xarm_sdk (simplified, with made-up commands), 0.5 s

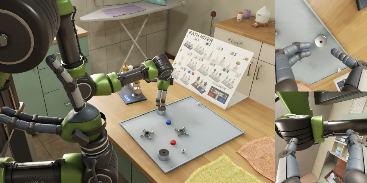R 76 -220 1404, -72 3 69, -69 2 -72, 126, tips 0 -75 146, 12 74 147, -12 74 147. L 457 403 931, 0 0 -100, 37 93 0, 47, tips 0 32 129, 12 -31 131, -12 -31 131. Base. Camera 220 -660 1666, 10 84 -53, 99 -11 0
right.set_servo_cartesian([76.3, -219.7, 1404.1, -46.1, 0.2, 87.9])
right.set_gripper_position(850)
right.move_thumb(0.0, -74.9, 145.6)
right.move_index(11.5, 73.7, 146.7)
right.move_middle(-11.5, 73.7, 146.7)
left.set_servo_cartesian([457.5, 403.0, 931.0, 179.9, -0.1, 158.5])
left.set_gripper_position(314)
left.move_thumb(0.0, 32.3, 129.2)
left.move_index(11.5, -31.3, 130.8)
left.move_middle(-11.5, -31.4, 131.0)
base.move(0.0, 0.0, 0.0)

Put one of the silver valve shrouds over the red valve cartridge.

right.set_servo_cartesian([76.3, -219.8, 1404.1, -46.0, 0.2, 87.9])
right.move_index(11.5, 73.6, 146.8)
right.move_middle(-11.5, 73.6, 146.8)
left.set_servo_cartesian([456.8, 403.3, 908.1, 179.9, 0.0, 158.5])
left.set_gripper_position(315)
left.move_thumb(0.0, 32.3, 129.1)
left.move_index(11.5, -31.4, 130.7)
left.move_middle(-11.5, -31.5, 131.0)
base.move(0.0, -0.1, 0.0)
